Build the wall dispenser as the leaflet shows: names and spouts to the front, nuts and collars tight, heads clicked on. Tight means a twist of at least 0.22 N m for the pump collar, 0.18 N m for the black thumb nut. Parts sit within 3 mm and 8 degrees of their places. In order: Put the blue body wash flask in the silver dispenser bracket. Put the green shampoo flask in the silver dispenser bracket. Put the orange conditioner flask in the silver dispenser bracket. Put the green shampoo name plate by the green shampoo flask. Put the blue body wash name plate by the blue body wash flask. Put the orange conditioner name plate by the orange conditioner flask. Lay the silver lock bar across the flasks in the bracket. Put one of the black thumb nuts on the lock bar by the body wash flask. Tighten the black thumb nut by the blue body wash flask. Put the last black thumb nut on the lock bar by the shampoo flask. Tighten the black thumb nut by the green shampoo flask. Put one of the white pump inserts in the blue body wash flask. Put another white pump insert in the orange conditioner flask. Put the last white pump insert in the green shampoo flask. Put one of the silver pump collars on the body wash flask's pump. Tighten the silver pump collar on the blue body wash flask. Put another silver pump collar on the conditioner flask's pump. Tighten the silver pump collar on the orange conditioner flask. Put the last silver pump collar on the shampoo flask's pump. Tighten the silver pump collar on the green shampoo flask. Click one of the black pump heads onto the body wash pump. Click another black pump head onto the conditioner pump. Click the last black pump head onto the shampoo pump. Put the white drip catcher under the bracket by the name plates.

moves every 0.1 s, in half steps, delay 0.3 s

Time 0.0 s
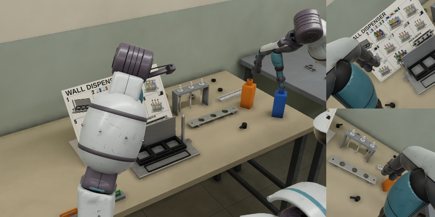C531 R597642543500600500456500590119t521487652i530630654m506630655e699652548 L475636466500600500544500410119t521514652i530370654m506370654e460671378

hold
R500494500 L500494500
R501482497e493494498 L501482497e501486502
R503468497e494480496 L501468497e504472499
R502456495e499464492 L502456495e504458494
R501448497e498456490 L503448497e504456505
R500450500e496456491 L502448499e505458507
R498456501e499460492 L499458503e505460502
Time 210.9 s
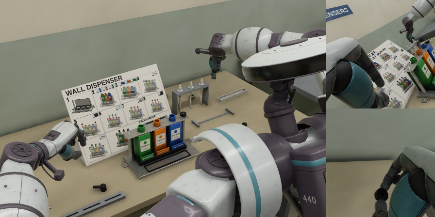C531 R566695658500600501517499598009t524536633i526577635m509554581e650621561 L435664465519581555474558423004t521459653i524424655m508446593e451633311

R478430393497470499500
R478432393496472500500
R477432393496472501500e545468477
R470440392496470501500
R459448392497468499500
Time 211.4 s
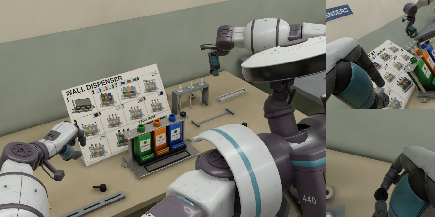C531 R560677629500600501491499600009t524536633i526577635m509554581e667611555 L435664465519581555474558423004t521459653i524424655m508446593e451633311

R444464393497468499500e496478495
R430476396496470500500e477478502
R419488400496470500500e465484509
R414498402498470501500e454488513
R412500403498470501500t501503499i500497500m500501500e446486514
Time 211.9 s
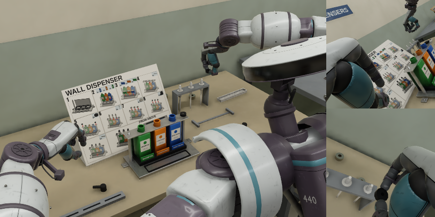C531 R548665600500600501464499593009t524536633i526577635m509554581e670604552 L435664465519581555474558423004t521459653i524424655m508446593e451633311

R414502402498472501500e439488515
R414500402498472501500e439490515
R412500405498470501500e432488513
R413500407498470501500t501504499i501496499e428492513
R414500404498472501500e423492510
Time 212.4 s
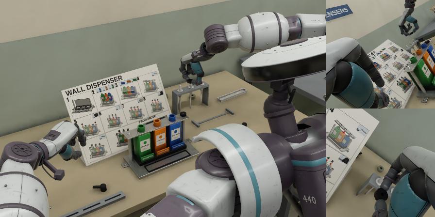C531 R522665571500600501438500578010t524536633i526577636m509555581e655601556 L435664465519581555474558423004t521459653i524424655m508446593e451633311

R414500404498472501500e419490507
R414500404498470501500e419492505
R414500404499470503500t500503499e415496502
R414500404499472503500i500496498e412498499
R414502404496472501500e409500496
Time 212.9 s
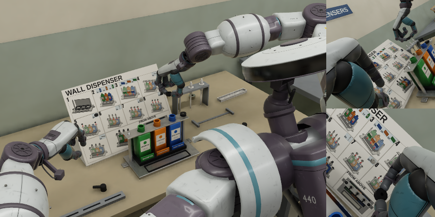C531 R501665548501600501421500561009t525536633i527577636m509555581e633598558 L435664465519581555474558423004t521459653i524424655m508446593e451633311

R414500404498472501500e407500492
R415502406499470503500e406504489
R418510409499470503500e410510487
R438530432499474503500
R462552457498480501500
